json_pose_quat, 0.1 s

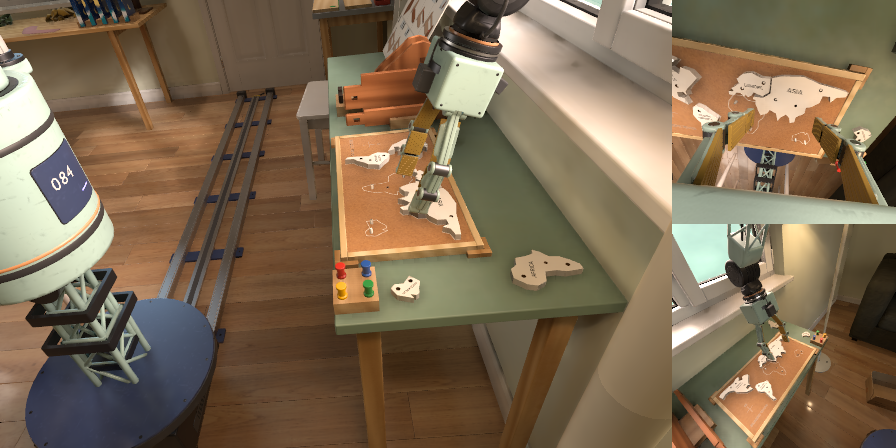R 777 -31 68, -32 -1 -95, 4 -100 0, 114. Camera 660 -680 504, -4 78 -62, 99 -3 -10
{"arm": {"position": [0.777, -0.031, 0.068], "rotation": [0.001, 0.986, 0.018, -0.165], "gripper": 0.114}}

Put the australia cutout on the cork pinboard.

{"arm": {"position": [0.769, -0.073, 0.078], "rotation": [0.008, 0.989, 0.066, -0.133], "gripper": 0.074}}
